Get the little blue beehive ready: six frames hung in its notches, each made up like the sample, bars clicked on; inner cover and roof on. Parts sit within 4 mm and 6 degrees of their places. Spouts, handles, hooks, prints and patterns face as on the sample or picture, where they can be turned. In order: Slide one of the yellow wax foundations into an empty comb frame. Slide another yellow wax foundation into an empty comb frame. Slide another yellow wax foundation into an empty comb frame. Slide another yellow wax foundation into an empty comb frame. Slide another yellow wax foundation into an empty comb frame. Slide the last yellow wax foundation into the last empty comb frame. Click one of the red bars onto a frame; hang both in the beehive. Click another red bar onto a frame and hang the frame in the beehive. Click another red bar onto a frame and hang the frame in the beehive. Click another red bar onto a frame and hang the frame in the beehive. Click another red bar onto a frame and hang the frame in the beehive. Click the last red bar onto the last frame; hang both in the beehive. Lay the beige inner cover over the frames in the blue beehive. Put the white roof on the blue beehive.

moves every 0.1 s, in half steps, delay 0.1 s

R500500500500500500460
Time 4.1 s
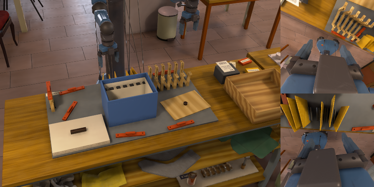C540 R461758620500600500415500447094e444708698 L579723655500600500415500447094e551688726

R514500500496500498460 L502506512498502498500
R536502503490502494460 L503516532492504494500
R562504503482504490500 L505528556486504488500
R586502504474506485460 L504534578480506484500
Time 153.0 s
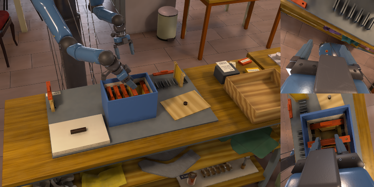C540 R498751562555582518531500405049e409718606 L485772661521592467415500447094e430727748

R499526502
R499520502
R500510500
hold
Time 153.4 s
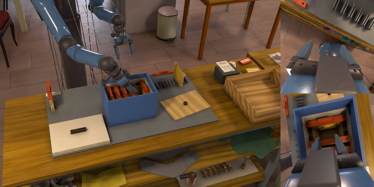C540 R498758562555582518530500405049e408719607 L485772661521592467415500447094e430727748

R498500499500500500500
hold
R498500499500500500510
R500500500500500500509
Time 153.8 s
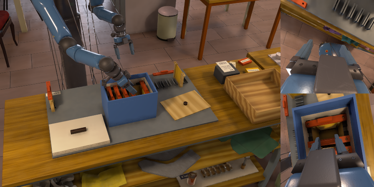C540 R498759562555581518530500405049e408719607 L485772661521592467415500447094e430727748

hold
hold
hold
hold
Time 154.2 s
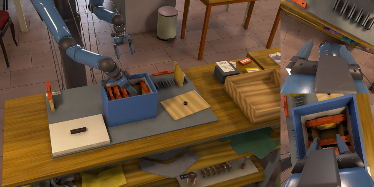C540 R498759562555581518530500405058e408719607 L485772661521592467415500447094e430727748

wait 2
R500476500 L514500498500492500460
R498452499 L529502494498484499460
R500436500 L545502492500476497460
R497432498 L555502492500470497500
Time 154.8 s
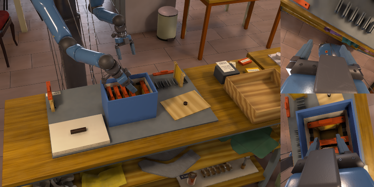C540 R498754562555581518530500405058e409719607 L488772661523592468419500442094e430728745

R481428492500508500500 L561504490500466497460
R460430484500516497500 L563504488499464494460
R434452475497526493500 L561502490499466494473
R417474468496532492500 L560502491500466497500
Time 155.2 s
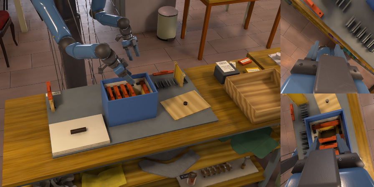C540 R493738560557581514524499403058e407719606 L501773658533591474436501423051e434733736

R410484465496534492500 L559502490500466497500
R408486464494536491500 L559502490498466496500
R411488463495536489500 L560504491498466496500
R411488463497536490500 L562504492500466497500
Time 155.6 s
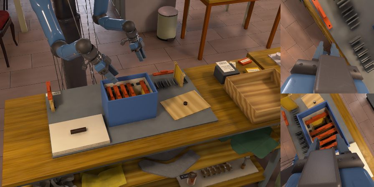C540 R474733553563577495498495400058e395728611 L515774656540590483458501409027e440738726

R409486462496536492500 L560504491500466497500
R408486464496536492500 L559502490501466496500
R408486464496534492500 L557502492501466496500
R408486464496534492500 L557504492498466496500
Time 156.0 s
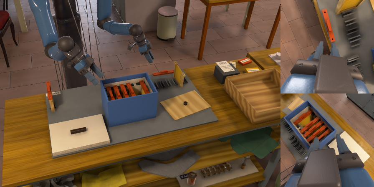C540 R454730545564572474470493405058e384734617 L528775654546589494483502401027e448740715

R408486464496536492500 L560504491498466496500
R407486466496536492500 L559502490500466497500
R405484464494536491500 L557506492500466497500
R405484464494536491500 L552512493498468496500
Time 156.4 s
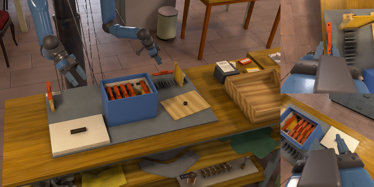C540 R433727537559567455445493417058e376737622 L541776652548588506510501400027e458741704

R405486464496536492500 L533526494500480497500
R405486464496536492500 L516534499500492497500
R404484466494536491500 L504524501
R403484468496536492500 L500508500500500500500
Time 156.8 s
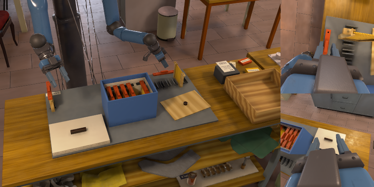C540 R412723529549561438424495435058e370738626 L549782651548587513526500403027e464741699

R404484466496536492500
R408486467496534492500
R425490474496528495500
R447490482495520497500
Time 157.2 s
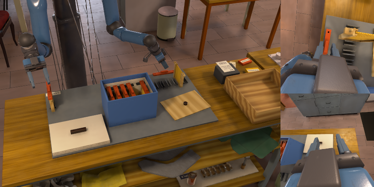C540 R390720521534556425409499458058e367739627 L550783651548587513526500404027e464741699

R471494492498512499500
R493498500500504500500
hold
hold
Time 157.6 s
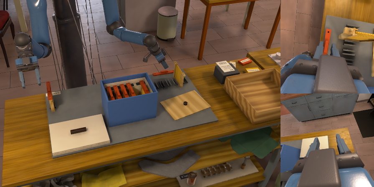C540 R383719519528554421406500467058e366739627 L549783651548587513526500403027e464741699

hold
hold
R500500500 L500520500
L499540502
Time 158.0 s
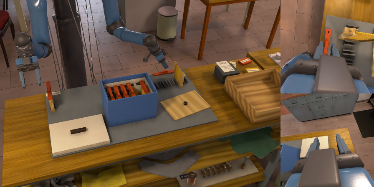C540 R383719519528554421406500467058e366739627 L550783651548587513526500403027e464741699

L499546502
L500540500500498500473
L500522500
L500506500
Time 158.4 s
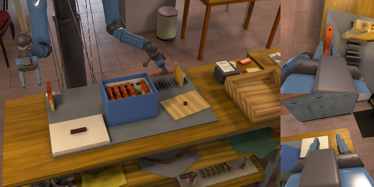C540 R383719519528554421406500467058e366739627 L549792651548587514527501404027e464741699

hold
hold
L500500500
hold
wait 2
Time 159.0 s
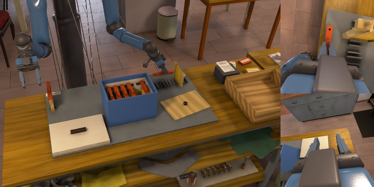C540 R383719519528554421406500467058e366739627 L549793651548587514527500404011e464741699

L500476500
L500450503500504500500
L501428513500512500500
L501418526500520500500
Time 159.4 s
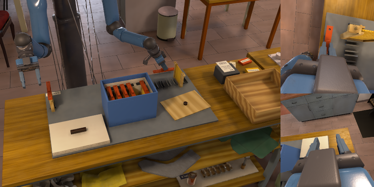C540 R383719519528554421406500467058e366739627 L550785651548587512525500403011e464741699

L503428534500528500500
L506446536500532500500
L507458535502534501500
L507460527502536501500
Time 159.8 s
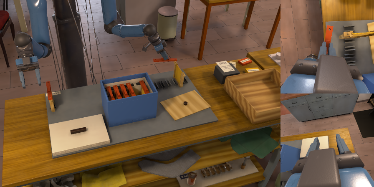C540 R383719519528554421406500467058e366739627 L550771659549587501503500400011e460741703

L509464519500536500500
L510466510500536500500
L510468500501536498500
L513470489501536498500
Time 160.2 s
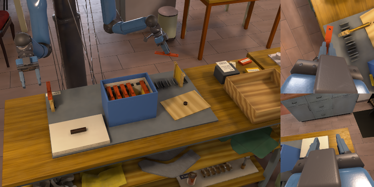C540 R383719519528554421406500467058e366739627 L552763662548587488475500403011e459741705

L516472474498536499500
L515476462498536499500
L514482453500536500500
L512486449500536500500
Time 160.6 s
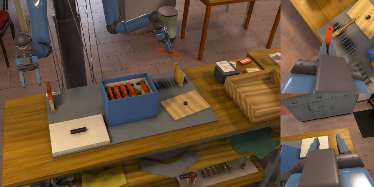C540 R383719519528554421406500467058e366739627 L555757656543587475449500414011e464741702

L508490447498536499500
L505494445498536499500
L501496444500536500500
L496498443500536500500
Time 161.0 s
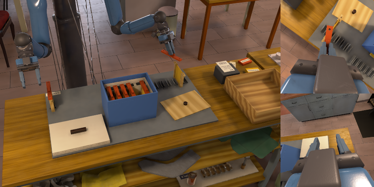C540 R383719519528554421406500467058e366739627 L557756644535586463427500431011e472740698

L496502443500536500500
L495504442500536500500
L493504441500536500500
L491506444499534502500
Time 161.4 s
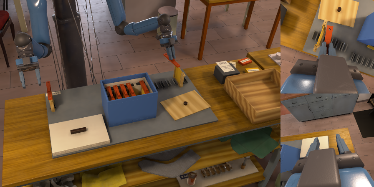C540 R383719519528554421406500467058e366739627 L556756631523586456411500454011e478738694

L493512458500526503500
L497516473500516500500
L496512488500508500500
hold
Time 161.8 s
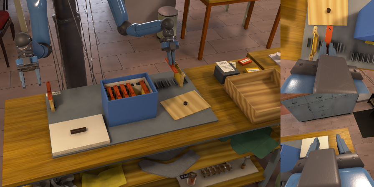C540 R383719519528554421406500467058e366739627 L555759622515587452404500470011e483736690

L500498500
hold
hold
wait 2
L517500507
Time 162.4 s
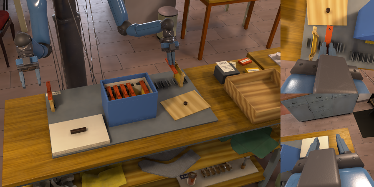C540 R383719519528554421406500467058e366739627 L555759622514587452404500471011e483736690

L537502514
L547502516
L549504518
L541506515501500498500
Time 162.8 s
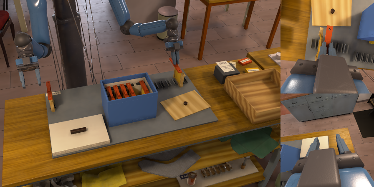C540 R383719519528554421406500467058e366739627 L563760625514587452404499471011e487734689

L530508509
L517512507
L505514503
L500512500
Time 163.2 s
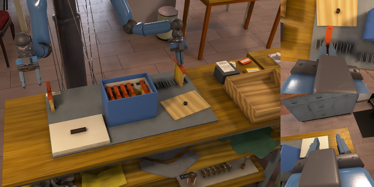C540 R383719519528554421406500467058e366739627 L569762627515587453404500471011e491733689

L500510500
L500510500
L500512500
L500514500
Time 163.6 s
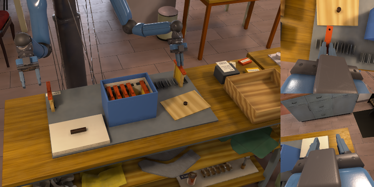C540 R383719519528554421406500467058e366739627 L569765627515587453404500471011e491733689

L499516502
L499522502
L499528502
L500528500
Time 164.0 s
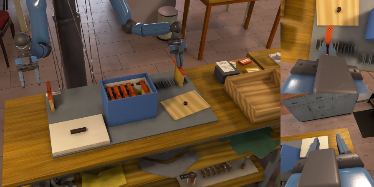C540 R382719519528554421406500467058e366739627 L568766627515586452404501471011e490733689

hold
hold
hold
hold
L500506500
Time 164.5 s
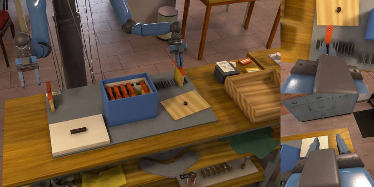C540 R382719519528554421406500467058e366739627 L569766627516586452404501471011e490733689

L500480500
L500448500
L493424495
L474418474498500499500
